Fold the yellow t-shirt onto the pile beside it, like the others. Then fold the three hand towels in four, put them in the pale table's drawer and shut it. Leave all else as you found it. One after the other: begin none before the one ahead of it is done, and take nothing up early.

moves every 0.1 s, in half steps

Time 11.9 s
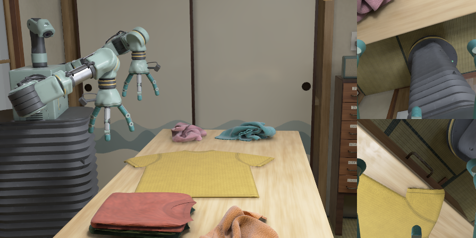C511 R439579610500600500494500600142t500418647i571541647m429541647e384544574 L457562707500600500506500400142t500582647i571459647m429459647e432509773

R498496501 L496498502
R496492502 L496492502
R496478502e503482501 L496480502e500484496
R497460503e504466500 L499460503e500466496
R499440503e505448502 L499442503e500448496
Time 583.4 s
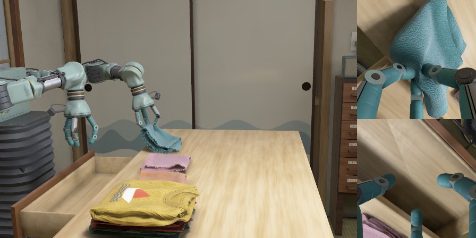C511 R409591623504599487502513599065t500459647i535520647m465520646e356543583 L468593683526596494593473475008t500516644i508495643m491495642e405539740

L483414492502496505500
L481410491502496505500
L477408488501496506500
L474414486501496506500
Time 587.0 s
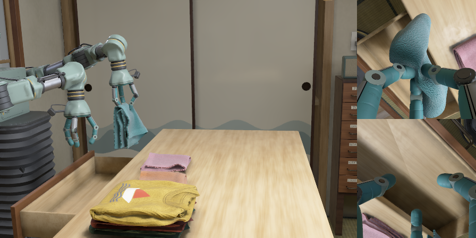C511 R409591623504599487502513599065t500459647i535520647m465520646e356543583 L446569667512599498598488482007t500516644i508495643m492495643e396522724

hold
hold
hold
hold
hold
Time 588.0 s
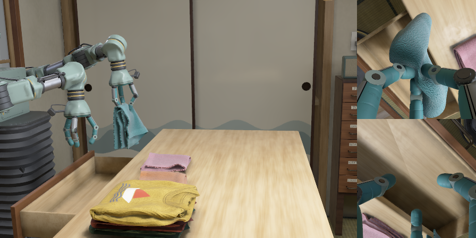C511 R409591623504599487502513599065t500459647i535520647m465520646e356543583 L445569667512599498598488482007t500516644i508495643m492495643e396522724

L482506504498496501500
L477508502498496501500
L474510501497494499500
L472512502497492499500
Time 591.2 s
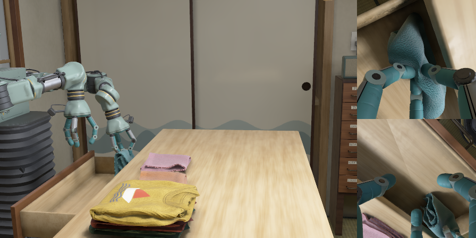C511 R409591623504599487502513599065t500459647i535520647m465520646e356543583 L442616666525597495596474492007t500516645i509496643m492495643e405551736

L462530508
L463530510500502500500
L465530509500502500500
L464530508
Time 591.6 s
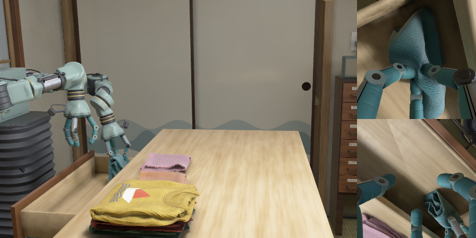C511 R409591623504599487502513599065t500459647i535520647m465520646e356543583 L437621667525597495596474491007t500516645i509496643m492495643e405554739

L464532508
L464532508500502500500
L465530509
L467530509500502500500
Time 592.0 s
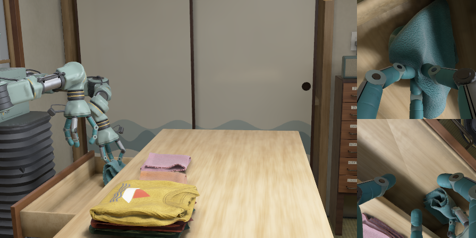C511 R409591623504599487502513599065t500459647i535520647m465520646e356543583 L431627668525597495596474490007t500516645i509496643m492495643e406558740

L466530507m522513484
L468530506500502500500
L470526507i478512483
L473524508500502500500t500481489
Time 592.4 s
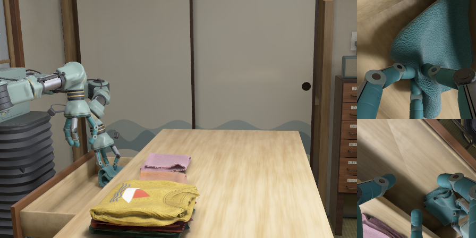C511 R409591623504599487502513599065t500459647i535520647m465520646e356543583 L426632669525597494596474489007t500516645i509496643m492495643e406561742

L475522507
L478520505502502499500
L480518505
L482516504
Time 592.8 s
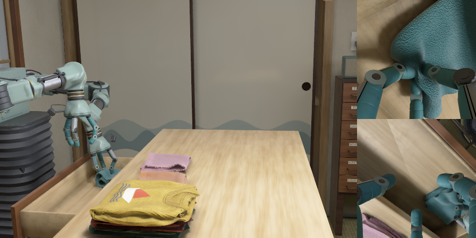C511 R409591623504599487502513599065t500459647i535520647m465520646e356543583 L422636670525597495596474488007t500516645i509496643m492495643e405563742

L485514505500502500500
L486510504
L491506504
hold
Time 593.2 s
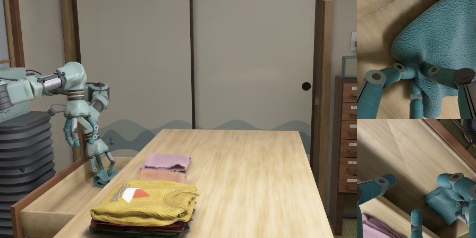C511 R409591623504599487502513599065t500459647i535520647m465520646e356543583 L420638670525597495596474487007t500516645i509496643m492495643e405565742

L497500503
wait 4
L500498500
hold
L500498500
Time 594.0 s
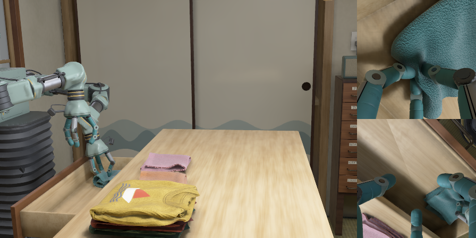C511 R409591623504599487502513599065t500459647i535520647m465520646e356543583 L420639670525597495596474487007t500516645i509496643m492495643e405565742

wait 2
Lt500484491i481510486m518511487
Lt500497497i496502496m504502496
L497496503501500502500t500512501i514491502m486492502
Lt500517502i520488503m479488504
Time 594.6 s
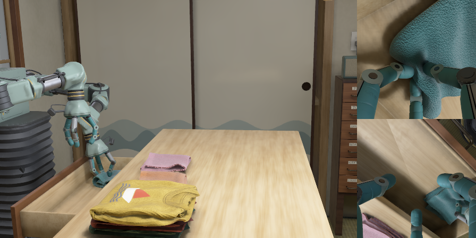C511 R409591623504599487502513599065t500459647i535520647m465520646e356543583 L420639670525597495596475487021t500522645i514491644m486491644e405565742

L495496502t500518502i522487503m477488504
L495496502501500502500t500514501i512493502m487493502
Lt500509500i504498500m496498500
L495494502499500503500t500501500
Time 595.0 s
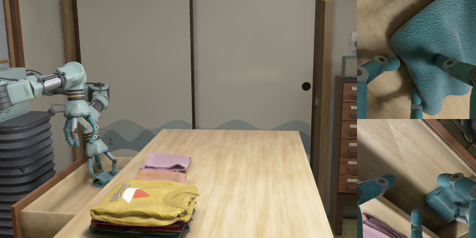C511 R409591623504599487502513599065t500459647i535520647m465520646e356543583 L420638671524597496596476487056t500538646i530482646m470482647e405565742

L495494502499500503500t500496500i496503499m505503499
Lt500489498i489506497m512507497
L495496502501500502500t500484496i483510494m518511493
L495496502501500502500t500487496
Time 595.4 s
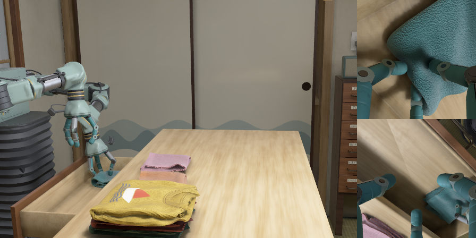C511 R409591623504599487502513599065t500459647i535520647m465520646e356543583 L419638671523597495596477487027t500525644i517490642m483491642e405565742

L495496502502500504500t500493499i494504499m506504499
L495496502t500499501i500500502m499499502
L495496502t500502502i503498503m496497503
L495496502i503498503m497498503
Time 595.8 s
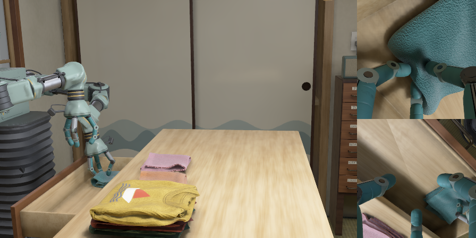C511 R409591623504599487502513599065t500459647i535520647m465520646e356543583 L418638671521598496597478487023t500523644i516491644m484491643e405564742

L495496502501500502500t500501501i503498502m497498502
L496496502t500501501i503499501
Li502499501m498499501
Lt500501501i502499501
Lm498499501
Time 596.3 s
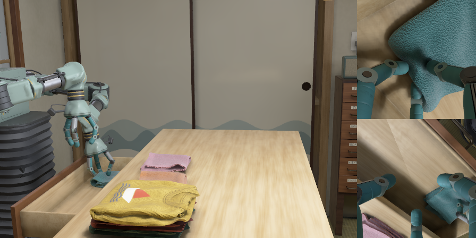C511 R409591623504599487502513599065t500459647i535520647m465520646e356543583 L418638671520598497597479487030t500525646i519489646m481489646e405564742

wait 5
L499488503498500501500
L499476503499500503500
L501458502
L501444502500500504500
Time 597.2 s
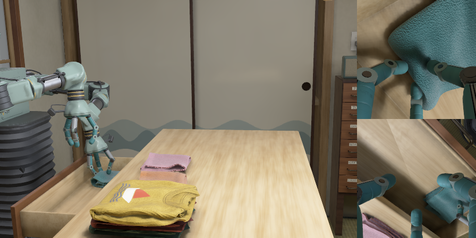C511 R409591623504599487502513599065t500459647i535520647m465520646e356543583 L418635671519598496597480487031t500525646i519489646m481489646e405563742

L502426504500502504500t500503501i505497501m495497501
L504412505501504506500t500509501i510494501m490494501
L506400508502504505500t500508500
L508392512502506505500m494497500
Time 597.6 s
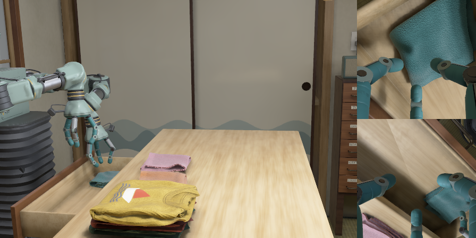C511 R409591623504599487502513599065t500459647i535520647m465520646e356543583 L418624671517598496597483486044t500531647i526485647m474485647e406554743

L506392519502506505500
L507396525502508504500
L507406534502508504500
L508414547502508504500
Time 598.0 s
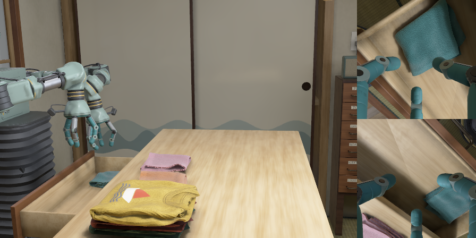C511 R409591623504599487502513599065t500459647i535520647m465520646e356543583 L420605674514599497597485481051t500534646i529483647m471483647e406542746

L511420563502508504500
L512424580502508504500
L516432594502508504500
L516440603502508504500
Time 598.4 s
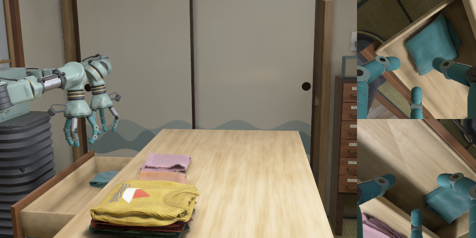C511 R409591623504599487502513599065t500459647i535520647m465520646e356543583 L422593686512599497596488477052t500534646i529483647m471483647e405533758

L516450604502508504500e488478591
L516460604
L516470603501508502500
L516480604501508502500
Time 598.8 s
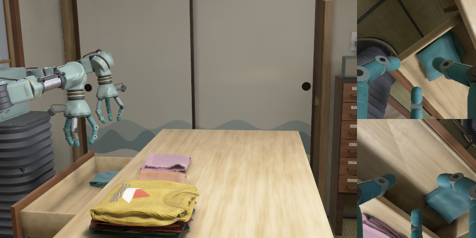C511 R409591623504599487502513599065t500459647i535520647m465520646e356543583 L426586703511599497596489473052t500534646i529483647m471483647e403529773

L515486605503508501500
L513488606503508501500
L512488604503506501500
L511490598501506502500
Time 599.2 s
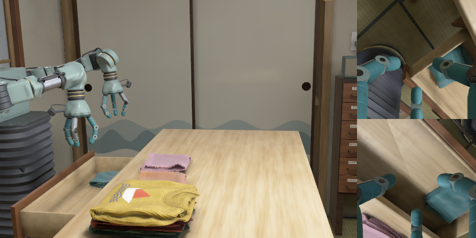C511 R409591623504599487502513599065t500459647i535520647m465520646e356543583 L428584720510599497594490468052t500534646i529483647m471483647e399528788

L511490587501506502500
L509492573
L506492557501504502500
L503494540
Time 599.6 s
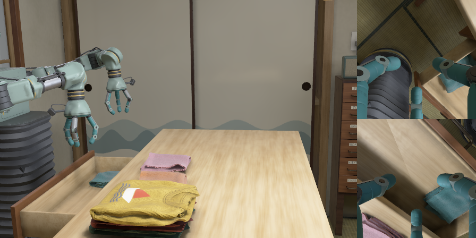C511 R409591623504599487502513599065t500459647i535520647m465520646e356543583 L430583733509600497593491465052t500534646i529483647m471483647e394528798

L502494523
L499496512
hold
L498498501
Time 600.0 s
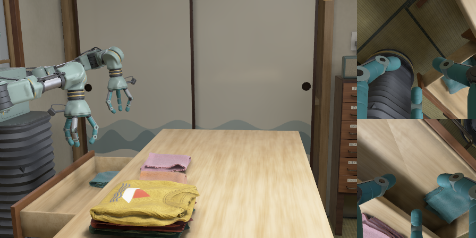C511 R409591623504599487502513599065t500459647i535520647m465520646e356543583 L431582736508600498593492465052t500534646i529483647m471483647e393528800

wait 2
B503500500
B510501500
B522501501
B533502501
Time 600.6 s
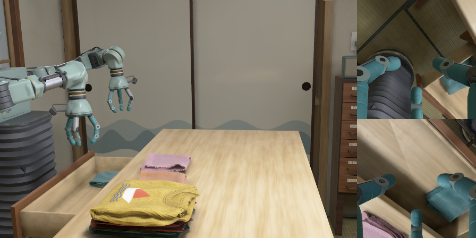C511 R412590622504599487502513599065t500459647i535520647m465520646e360543583 L433582736509600498593491465052t500534646i529483647m471483647e397528800

B543502502
B548503502
B551503502
B550503502
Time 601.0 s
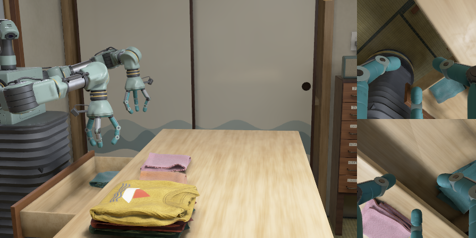C511 R430591621504599487501513599065t500459647i535520647m465520646e379543581 L450583734508600498593492465052t500534646i529483647m471483647e415528797

R492494501499500498500 B546502502
B538502502
B529502501
B518501500
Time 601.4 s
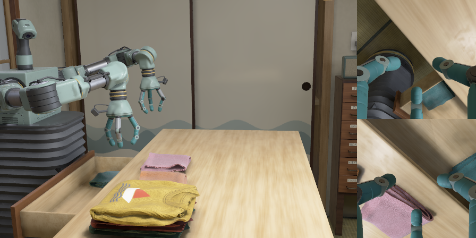C511 R447591619504599487501513599065t500459647i535520647m465520646e395543578 L468583733508600498594492466052t500534646i529483647m471483647e430528796

hold
hold
hold
hold
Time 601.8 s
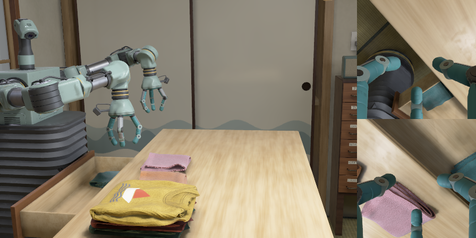C511 R449590619505599487501513599065t500459647i535520647m465520646e396543578 L469582732509600498594491466052t500534646i529483647m471483647e431528796

hold
hold
hold
hold
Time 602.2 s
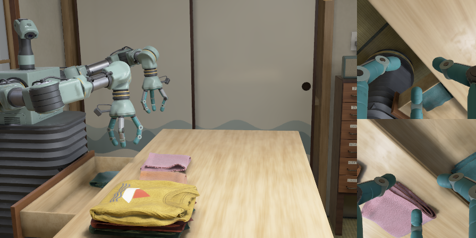C511 R450591619504599487501513599065t500459647i535520647m465520646e397543578 L470583732508600498594492466052t500534646i529483647m471483647e432528796

hold
hold
hold
R503498503t500501500i499499500m501499500
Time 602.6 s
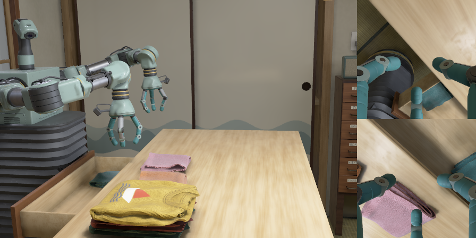C511 R450591619504599487501513599065t500459647i535520647m465520646e397543578 L470582732508600498594491466052t500534646i529483647m471483647e432528796

R510500508500502500500t500504499i495497499m504498499
R519500513498504501500t500501500i499500500m500500501
R529502520
R538502525498506501500m499500501
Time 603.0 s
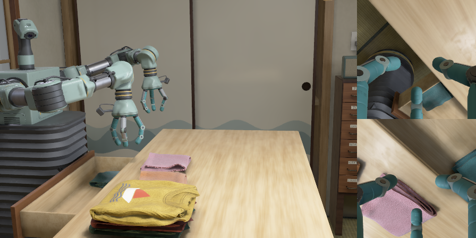C511 R452591620504599486502514599062t500461646i533519646m466520647e399543581 L470582732508600498594492466052t500534646i529483647m471483647e432528796

R546504530498506501500i501500500
R552504532498508501500
R552504533498508501500
R553504535497508499500
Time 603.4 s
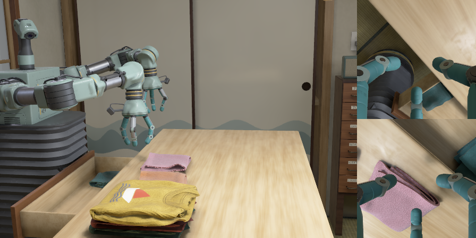C511 R461592625502599485506515599063t500461647i534520646m466520647e406542588 L470582732508600498594492466052t500534646i529483647m471483647e432528796

R552504533497508499500
R554506533497508499500
R553506531498508501500
R553506529498508501500
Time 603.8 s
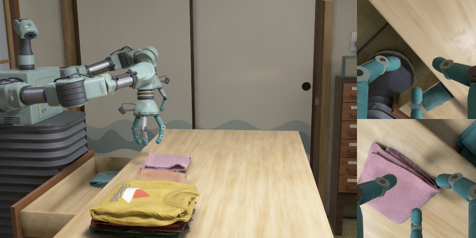C511 R470594631501599484511516598063t500461647i534520646m466520647e413542598 L470582732508600498594491466052t500534646i529483647m471483647e432528796

R552508527498510501500
R554510526498510501500
R555514525498510501500
R559520524498508501500
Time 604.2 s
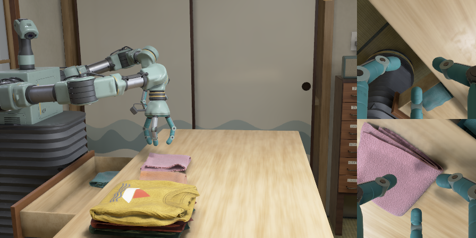C511 R480596635499599483516517597063t500461647i534520646m466520647e419543610 L470582732508600498594491466052t500534646i529483647m471483647e432528796

R557526520497508503500
R547532516497508503500
R534536511496508502500
R516538506498506501500
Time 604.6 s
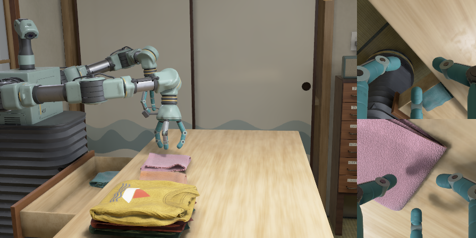C511 R488601638496598482520519596063t500461647i534520646m466520647e424545625 L470582733508600498594492466052t500534646i529483647m471483647e432528796

R504538500
R499532498
R497526497
hold
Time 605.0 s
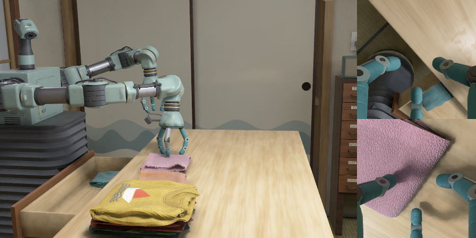C511 R490607638495598481521519596063t500461647i534520646m466520647e425549627 L470582732508600498594491466052t500534646i529483647m471483647e432528796

hold
hold
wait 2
R495498498
R494498496
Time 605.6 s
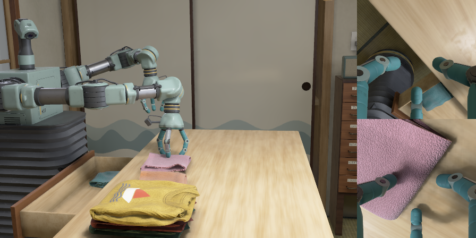C511 R490608638495598481521519596063t500461647i534520646m466520647e425550627 L470582732508600498594491466052t500534646i529483647m471483647e432528796

hold
hold
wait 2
R495502498
R495506498501502497500
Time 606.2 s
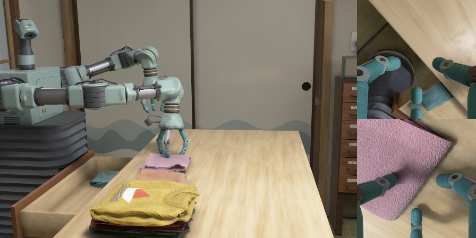C511 R489608638495598481521519596063t500461647i534520646m466520647e425550626 L470582732508600498594492466052t500534646i529483647m471483647e432528796

hold
R496500500
R496498500500500500500
hold
